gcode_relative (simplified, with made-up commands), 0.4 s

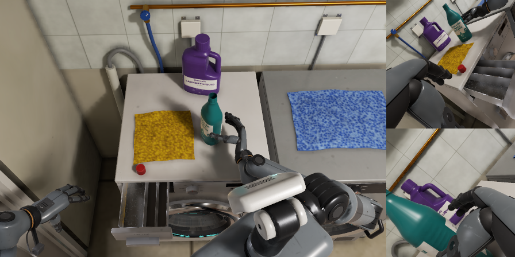R 506 -284 118, 95 33 -3, 33 -95 0, 87, tips 17 -5 124, 28 98 125, 6 99 124, -17 99 121. L 499 305 169, 6 -18 -98, -34 92 -19, 96, tips 17 13 122, 29 -106 123, 6 -107 125, -18 -107 121. Camera -17 211 1156, 46 -32 -83, -59 -81 -1

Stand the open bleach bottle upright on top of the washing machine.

T1 G91 G1 X-49.1 Y-17.4 Z19.5 A0.0 B0.0 C0.0 S87.2
